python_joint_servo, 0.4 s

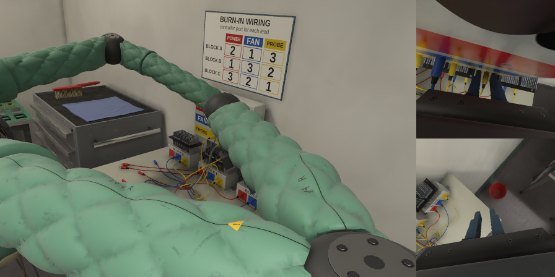R joints 119 75 -115 136 -108 89 -85, 596 -402 1089, 35 -24 -91, -57 -82 0, 20. L joints 102 15 -109 92 -110 69 -94, 873 -108 1008, 49 2 -87, 4 -100 0, 20. Torso joints 682. Base. Camera 69 -782 1476, 64 66 -39, 74 -67 6
right.servo_j([2.083, 1.314, -2.005, 2.379, -1.883, 1.557, -1.487])
right.gripper.move(0.020)
left.servo_j([1.778, 0.255, -1.905, 1.608, -1.913, 1.204, -1.635])
left.gripper.move(0.020)
torso.move(0.682)
base.move(0.000, 0.000, 0.000)

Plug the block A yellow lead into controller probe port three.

right.servo_j([2.078, 1.298, -2.003, 2.382, -1.881, 1.563, -1.456])
right.gripper.move(0.019)
left.servo_j([1.813, 0.274, -1.886, 1.659, -1.891, 1.234, -1.621])
left.gripper.move(0.021)
